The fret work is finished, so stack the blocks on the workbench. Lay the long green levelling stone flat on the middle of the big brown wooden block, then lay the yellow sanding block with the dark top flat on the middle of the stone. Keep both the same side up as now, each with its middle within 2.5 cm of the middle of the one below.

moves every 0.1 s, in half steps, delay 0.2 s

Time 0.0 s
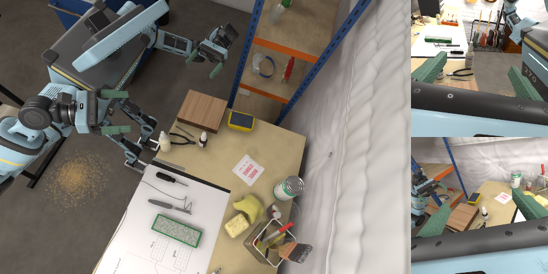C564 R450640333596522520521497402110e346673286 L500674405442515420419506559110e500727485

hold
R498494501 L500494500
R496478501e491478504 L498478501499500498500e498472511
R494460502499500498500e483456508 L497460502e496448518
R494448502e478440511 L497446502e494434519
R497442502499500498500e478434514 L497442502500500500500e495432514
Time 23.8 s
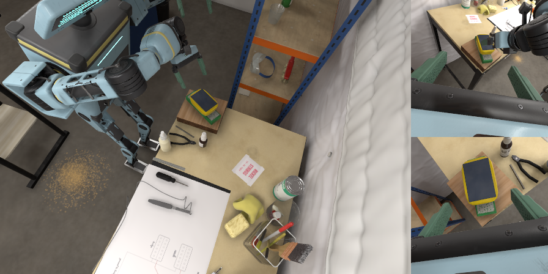C564 R497689403540579454424500435106e446636357 L498654460527549417406497467110e459684551

hold
hold
hold
hold
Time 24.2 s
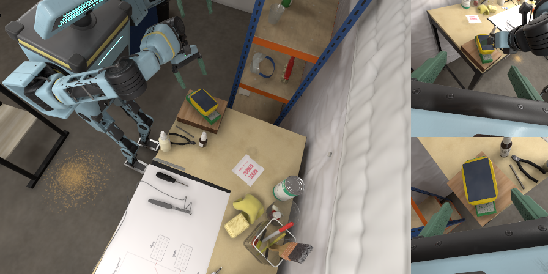C564 R497689403540579454424500435106e446636357 L498654460527549417406497467110e459684551

hold
hold
hold
hold
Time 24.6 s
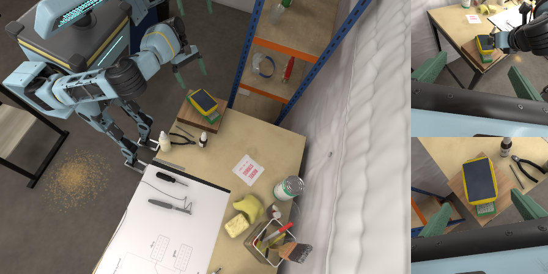C564 R497689403540579454424500435106e446636357 L498654460527549417406497467110e459684551

done
